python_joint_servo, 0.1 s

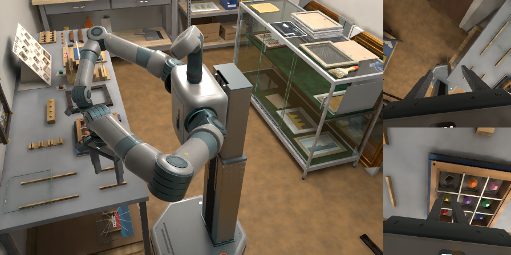R joints 108 46 -123 121 99 -70 69, 470 -247 50, -16 0 -99, -1 -100 0, 26. L joints 129 52 -108 125 116 -88 111, 453 257 273, 0 0 -100, 67 -74 0, 90. Torso joints 722. Base. Camera 453 1159 1190, -25 -74 -63, -95 31 2
right.servo_j([1.881, 0.810, -2.140, 2.117, 1.736, -1.223, 1.201])
right.gripper.move(0.026)
left.servo_j([2.243, 0.915, -1.878, 2.187, 2.029, -1.540, 1.940])
left.gripper.move(0.090)
torso.move(0.722)
base.move(0.000, 0.000, 0.000)

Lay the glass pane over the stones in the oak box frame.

right.servo_j([1.923, 0.791, -2.101, 2.060, 1.809, -1.257, 1.260])
right.gripper.move(0.066)
left.servo_j([2.162, 0.828, -1.908, 2.080, 1.963, -1.483, 2.012])
